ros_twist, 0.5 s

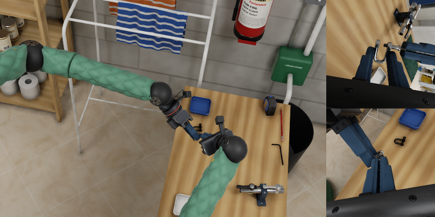R 916 -122 180, 11 73 -68, 99 -8 7, 2. L 901 -87 150, 32 -70 -64, -12 -70 70, 23. Camera 183 -776 1619, 38 47 -80, 83 -56 6

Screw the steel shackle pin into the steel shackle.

right_twist: {linear: {x: 0.002, y: 0.011, z: -0.010}, angular: {x: 0.00, y: 0.00, z: 0.00}}
right_gripper: {position: 0.000}
left_twist: {linear: {x: 0.000, y: 0.000, z: 0.000}, angular: {x: 0.00, y: 0.00, z: 0.00}}
left_gripper: {position: 0.000}
